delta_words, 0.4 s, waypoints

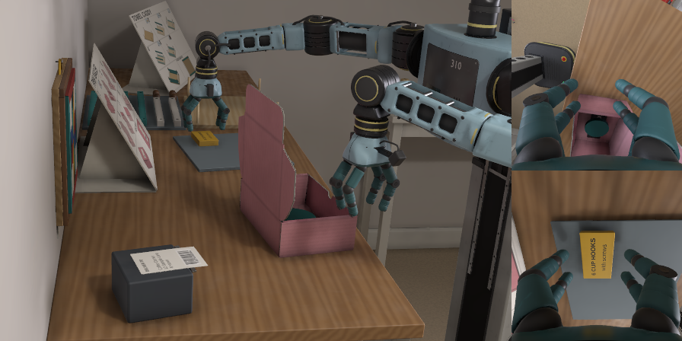R -108 603 2029, 0 100 0, 94 0 33, 75, tips 19 -46 131, 19 46 131, -19 45 131, -19 -45 131. L 225 519 1295, 0 100 0, -87 0 -49, 50, tips 19 33 131, 19 -33 131, -19 -33 131, -19 34 131. Base. Camera 661, 2 34 94, 100 -6 0

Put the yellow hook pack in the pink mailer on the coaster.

R down 35 away 2 tipaway 0 open 1t500500500i500500500m500500500r500500501 L right 0 close 1t500500500i500500500m500500500r500500500 B500500500
